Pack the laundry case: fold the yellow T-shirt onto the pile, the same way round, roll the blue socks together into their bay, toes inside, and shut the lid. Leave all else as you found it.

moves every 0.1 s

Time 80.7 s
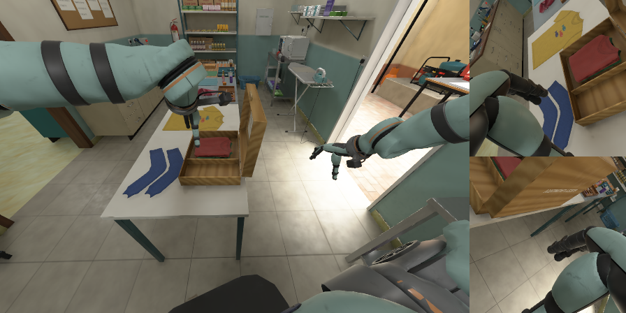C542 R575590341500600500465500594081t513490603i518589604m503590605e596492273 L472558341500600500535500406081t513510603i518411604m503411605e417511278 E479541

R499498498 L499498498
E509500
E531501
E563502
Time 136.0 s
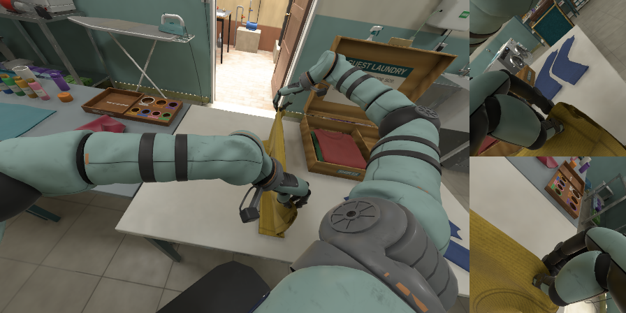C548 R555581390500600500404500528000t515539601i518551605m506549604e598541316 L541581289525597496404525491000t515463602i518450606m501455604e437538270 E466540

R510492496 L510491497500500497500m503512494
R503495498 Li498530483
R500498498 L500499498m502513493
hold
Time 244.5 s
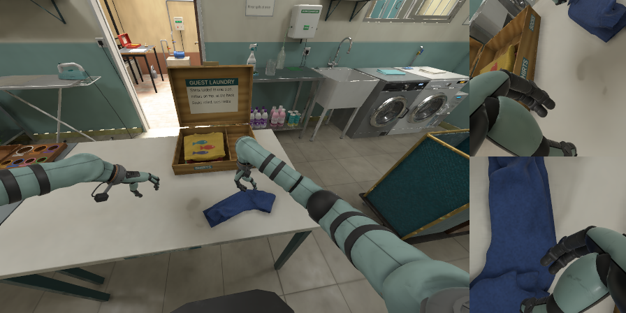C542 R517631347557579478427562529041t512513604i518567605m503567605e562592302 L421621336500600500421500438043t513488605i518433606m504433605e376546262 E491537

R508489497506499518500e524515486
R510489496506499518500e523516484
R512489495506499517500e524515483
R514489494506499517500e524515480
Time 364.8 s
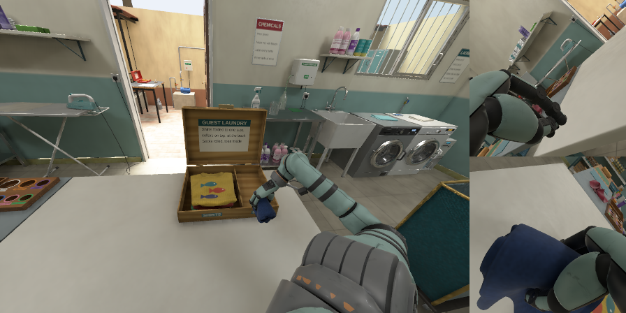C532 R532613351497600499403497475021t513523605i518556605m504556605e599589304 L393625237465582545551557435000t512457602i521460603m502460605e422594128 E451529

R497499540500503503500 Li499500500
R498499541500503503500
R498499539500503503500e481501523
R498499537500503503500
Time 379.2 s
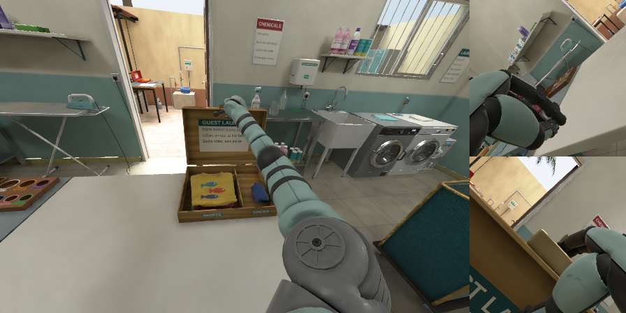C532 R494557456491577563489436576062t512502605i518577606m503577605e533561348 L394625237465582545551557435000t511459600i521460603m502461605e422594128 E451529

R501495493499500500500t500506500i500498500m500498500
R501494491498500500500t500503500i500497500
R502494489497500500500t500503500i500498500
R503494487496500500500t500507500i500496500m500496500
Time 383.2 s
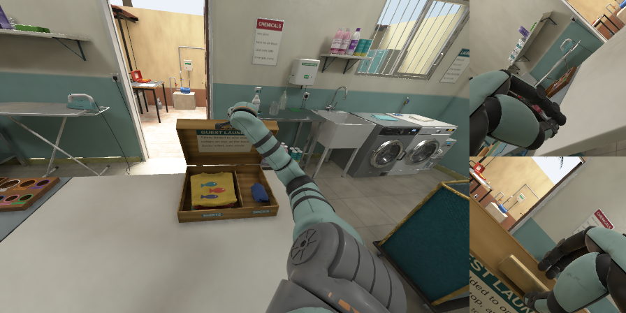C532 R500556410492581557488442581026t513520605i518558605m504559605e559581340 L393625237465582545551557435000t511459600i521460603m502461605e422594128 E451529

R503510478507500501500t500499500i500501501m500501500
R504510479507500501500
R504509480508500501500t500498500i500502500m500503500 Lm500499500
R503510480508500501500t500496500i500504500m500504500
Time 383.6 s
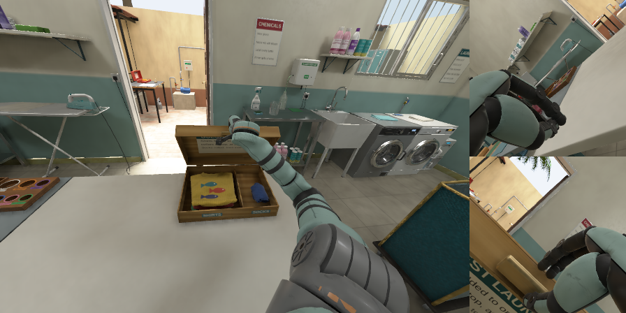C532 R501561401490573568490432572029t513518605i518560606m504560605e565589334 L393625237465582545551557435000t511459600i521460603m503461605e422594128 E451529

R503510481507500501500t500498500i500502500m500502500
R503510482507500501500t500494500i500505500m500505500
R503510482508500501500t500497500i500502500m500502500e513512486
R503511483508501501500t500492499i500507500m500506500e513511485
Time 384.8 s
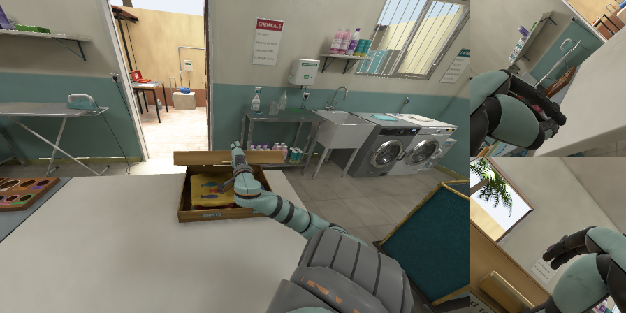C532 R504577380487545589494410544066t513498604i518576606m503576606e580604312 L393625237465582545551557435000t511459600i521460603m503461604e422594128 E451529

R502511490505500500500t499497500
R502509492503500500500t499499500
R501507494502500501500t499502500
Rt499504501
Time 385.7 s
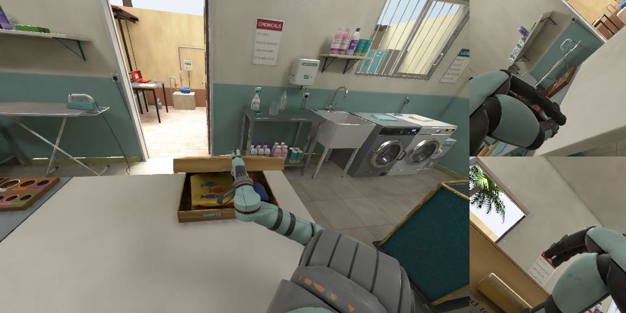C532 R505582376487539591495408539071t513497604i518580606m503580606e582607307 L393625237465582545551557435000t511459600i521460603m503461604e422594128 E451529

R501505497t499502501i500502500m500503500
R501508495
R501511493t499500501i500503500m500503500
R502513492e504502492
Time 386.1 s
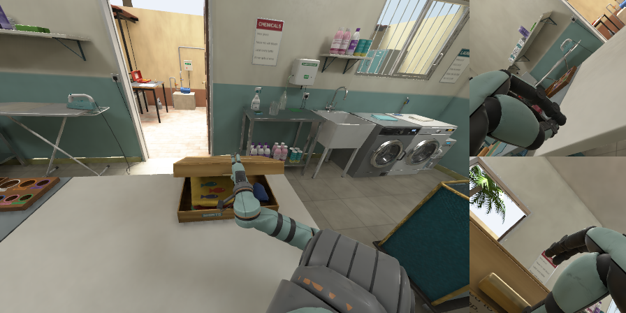C532 R505587373487539591495408539075t512495605i518584606m503583606e582608304 L393625237465582545551557435000t511459600i521460603m503461604e422594128 E451529

R502514493t500498500i500503500m500503500e504501492
R502515493e503503491
R502515493t501498499i500502499m500503499e502504491
R501515494t501499500e502503492
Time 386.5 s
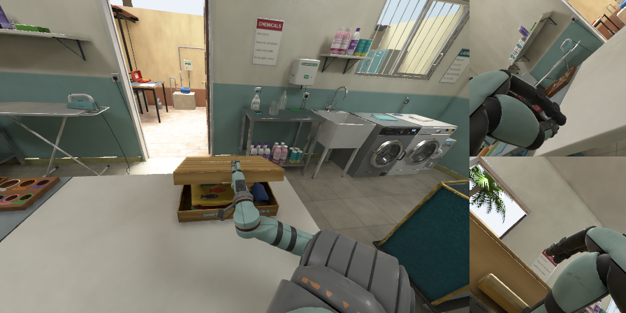C532 R506594370487539591495408539080t513492604i518584606m503586605e584609300 L393625237465582545551557435000t511459600i521460603m503461604e422594128 E451529

R501515494t500498499i500503499m500503500 Lm500498501
R501516494
R501516495t500499500
R501515496t500499500i500504499m500501500
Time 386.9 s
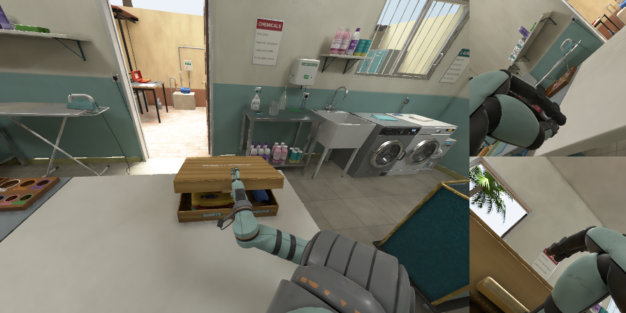C532 R506601368486539591495408539081t513489603i518586605m503589605e584611296 L393625237465582545551557435000t512459600i521460603m503460605e422594128 E451529

R501516496
R501517496e501502495
R501517497t501503501e500501496
R501516498t501504501e499502496
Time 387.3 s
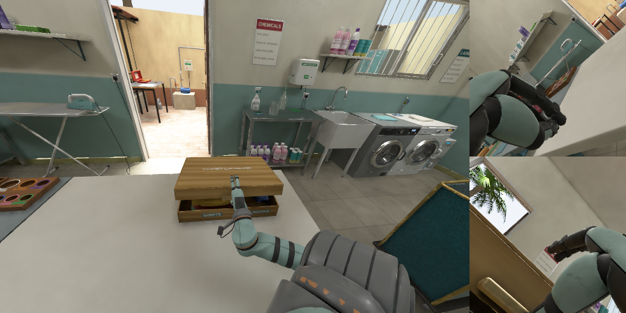C532 R506609366487539591495408539081t513486602i518589604m503589605e584612294 L393625237465582545551557435000t512459600i521460603m503460605e422594128 E451529

R501516498 Li501500500
R501515499t500504501
R501512499t500504501
R501511499t500504501
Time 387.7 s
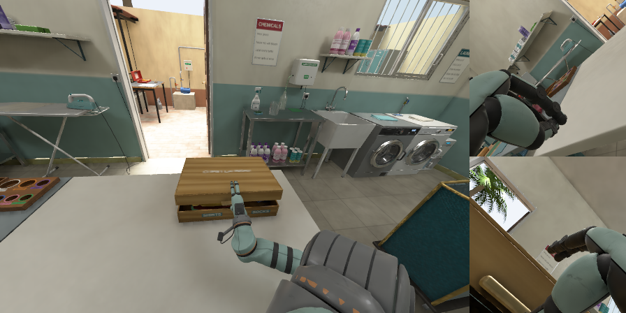C532 R506617365486539591495408539081t513489603i518589604m503589605e584613291 L393625237465582545551557435000t512459600i522460603m503460605e422594128 E451529

R500511500 Li499500500
R500510500
R501509500t499502500
R501507501t500503500
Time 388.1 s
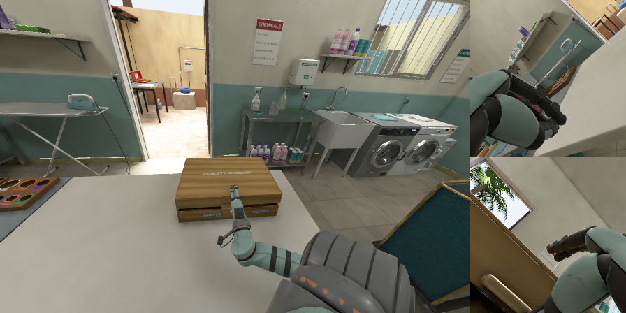C532 R506622365486539591495408539081t513491603i518589604m503589605e583615290 L393625237465582545551557435000t512459600i521460604m503460605e422594128 E451529

R500507501t500503500
R500507501t499503500
R500506501t499503501
R500506501e499500502
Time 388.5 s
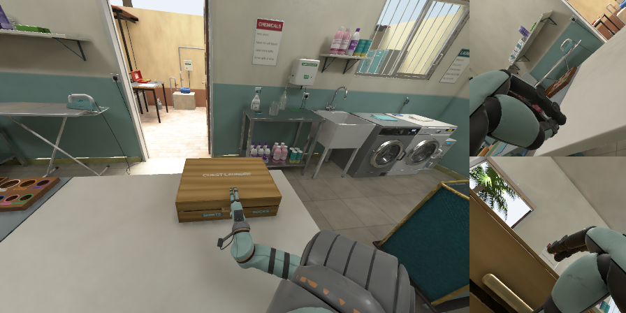C532 R506625365487539591495408539081t513492603i518589604m503589605e582615289 L393625237465582545551557435000t512459600i521460604m503460605e422594128 E451529

R500506501e499500503
R501506501
R501505501t500503500
R500503501
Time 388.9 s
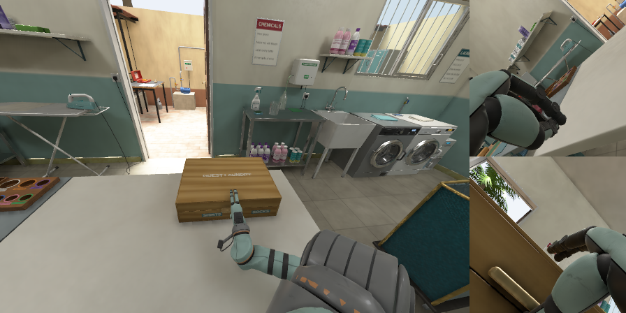C532 R506628365486539591495408539081t513494603i518589604m503589605e582616290 L393625237465582545551557435000t512459600i521460604m503460605e422594128 E451529

Rt500498500
Rt500496500
Rt500496500
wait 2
Rt500499500
R501499501
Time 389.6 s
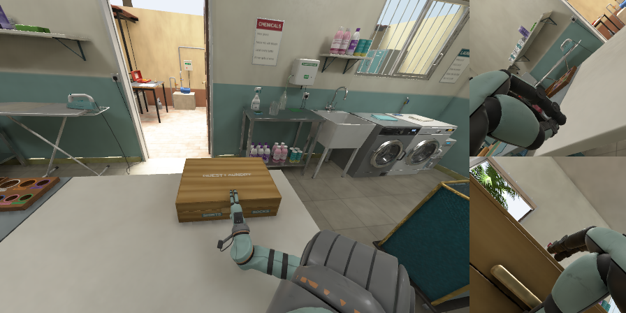C532 R506628366486539591495408539081t513489603i518589604m503589605e581616290 L393625237465582545551557435000t512459600i521460604m503460605e422594128 E451529

hold
hold
hold
R501499496 Lt495509502i500498501m499494503
R502499491 Lt495527505i502484504m498478506
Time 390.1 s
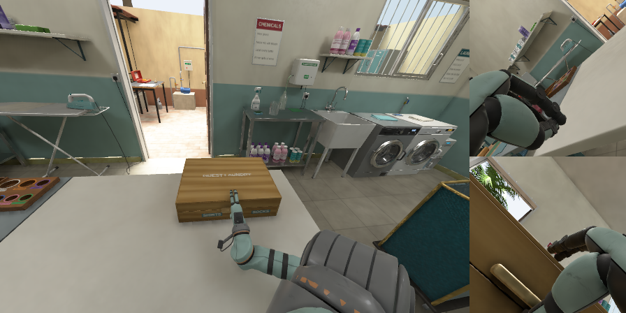C532 R507628365486539591495408539081t513489603i518589604m503589605e582616289 L393625237465582545551557435000t512459600i521459604m503460605e422594128 E451529

R503498487 Lt494548503i501462503m497459504
R503498484 Lt499546500i500457500m499458500
R504499482 Lt502532496i498466496m502473497
R505499481 Lt503515497i497483496m503484496
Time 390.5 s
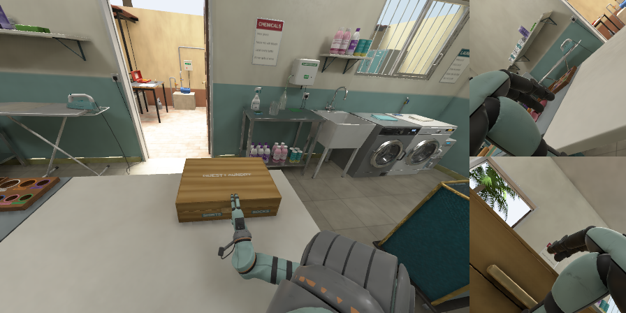C532 R508628358486539591495408539081t513489603i518589604m503589605e584615285 L393625237465582545551557435078t508507604i522417606m501417608e422594128 E451529

R505499481 Lt503506499i497493498
R505499481 Lt502501500m501496498
R506497482499499500500e509494492
R507496483 Lt501499500i499501500
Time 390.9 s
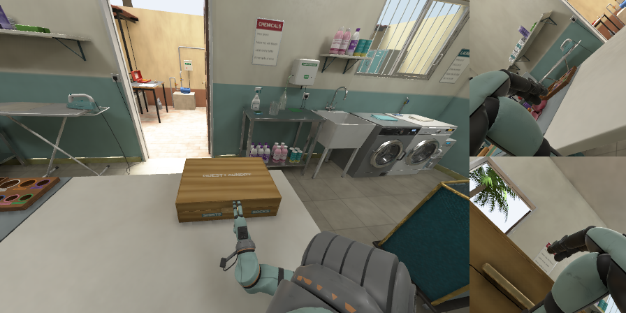C532 R510628350486540591494408540081t513489603i518589604m503589605e587614280 L393625237465582545551557435081t511512602i519410604m503410606e422594128 E451529

R508495483499498499500
R510492483498497499500 Lt501499500
R511490484498497500500
R512488485498497500500 Lt501500501
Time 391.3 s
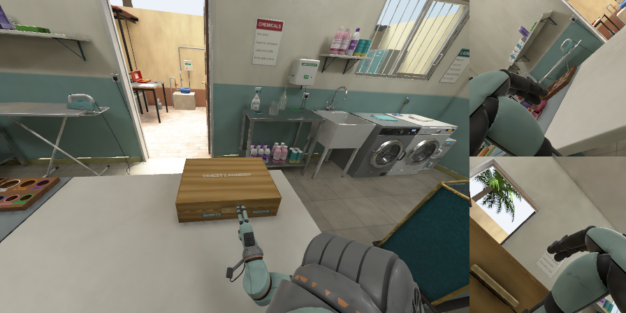C532 R514625342483543589492410542081t513489603i518589604m503589605e593609276 L393625237465582545551557435081t511511602i518411604m503410605e422595128 E451529

R512487486498498500500 Lt501500501
R511488487499498500500
R509490490499498500500e513485498
R507492494
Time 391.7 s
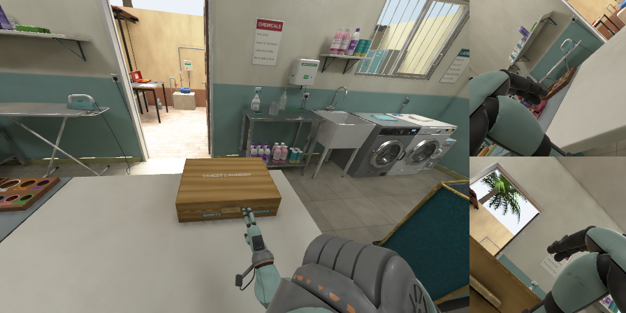C532 R518621337480545587490411544081t513489603i518589604m503589605e600602273 L393625237465582545551557435081t512511603i518411604m503410605e422595129 E451529

R504496497
hold
R500499500
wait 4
L499499501
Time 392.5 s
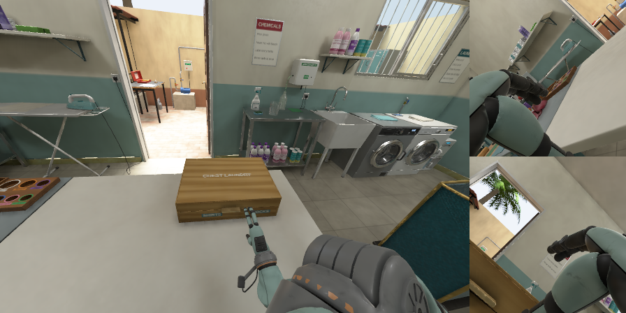C532 R519620336480545587490411544081t513489603i518589604m503589605e601601272 L393626237465582545551557435081t513511603i518411604m503410605e422595129 E451529

hold
hold
hold
hold
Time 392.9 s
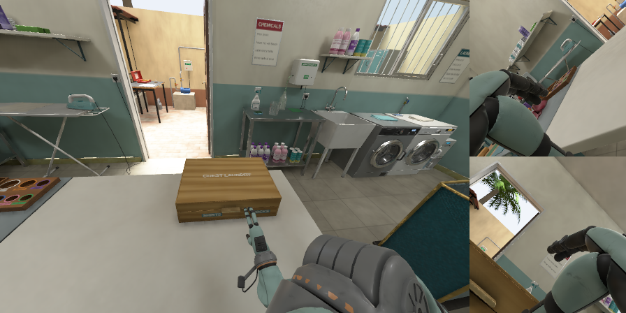C532 R519620336480545587490411544081t513489603i518589604m503589605e601601272 L393626237465582545551557435081t513511603i518411604m503410605e422595129 E451529

hold
hold
hold
hold
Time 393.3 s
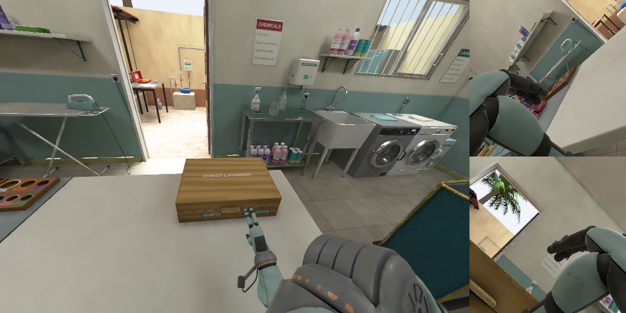C532 R519620336480545587490411544081t513489603i518589604m503589605e601601272 L393626237465582545551557435081t513511603i518411604m503410605e422595129 E451529

done
